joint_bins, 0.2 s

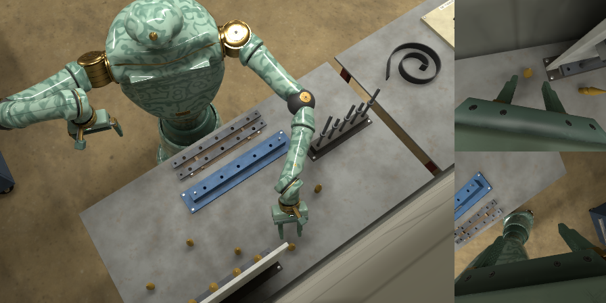R joints 126 60 -76 126 -112 144 -162, 327 -251 324, 0 0 -100, 0 -100 0, 110. L joints 84 36 -78 67 80 -68 48, 719 273 83, 56 -5 -82, -9 -100 0, 50. Torso joints 300. Base. Camera 902 68 1394, -37 5 -93, 22 97 -4

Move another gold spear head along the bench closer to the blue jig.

128 128 128 128 128 128 128 255 125 120 129 112 127 135 118 107 128 128 128 128
